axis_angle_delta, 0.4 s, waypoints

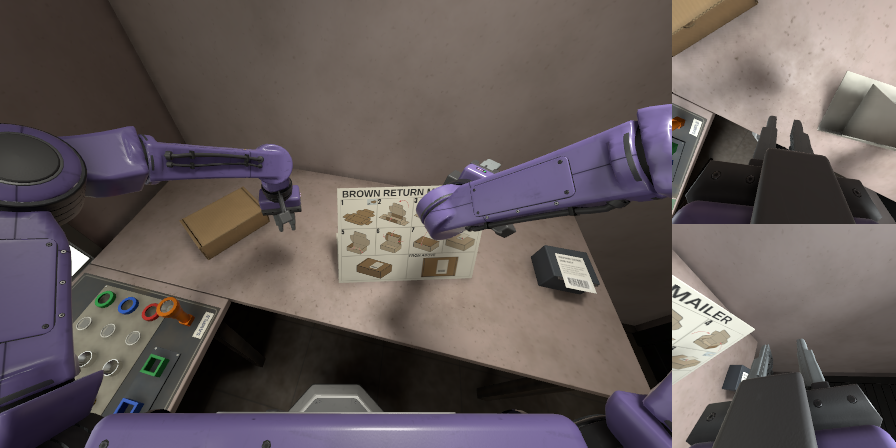R 544 -321 374, 70 -68 -21, 15 -15 98, 36. L 551 136 189, 0 0 -100, 14 -99 0, 22. Base. Head 0 52. Camera 128 2 736, 61 0 -79, 0 -100 0

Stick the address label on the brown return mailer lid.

right position: -5.5 -9.8 -7.3; rotation: 0.44 -0.89 -0.09 0.1
left position: -0.2 -0.1 0.1; rotation: 0.46 -0.88 -0.09 0.1
base: 0.0 0.0 0.0
